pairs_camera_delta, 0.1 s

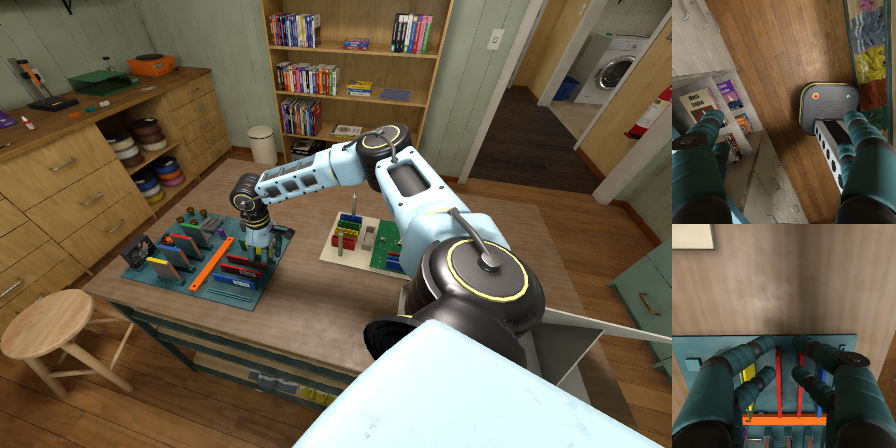R -187 90 712, 1 72 70, -26 68 -69, 15, tips 19 -16 131, 19 16 131, -19 16 131, -19 -16 131. L -408 466 128, -1 72 70, 58 -57 59, 112, tips 19 66 131, 19 -66 131, -19 -66 131, -19 66 131. Base. Head -55 44. Camera 656, 0 -72 -70

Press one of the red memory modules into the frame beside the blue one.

R: position x=-75 y=+3 z=+0 rotation rx=-0.1 ry=-0.3 rz=+0.3 grip=+1 thumb thumb_x=+0 thumb_y=+0 thumb_z=+0 index index_x=+0 index_y=-1 index_z=+0 middle middle_x=+0 middle_y=+0 middle_z=+0 ring ring_x=+0 ring_y=+0 ring_z=+0 | L: position x=+0 y=+0 z=+0 rotation rx=+0.0 ry=+0.0 rz=+0.0
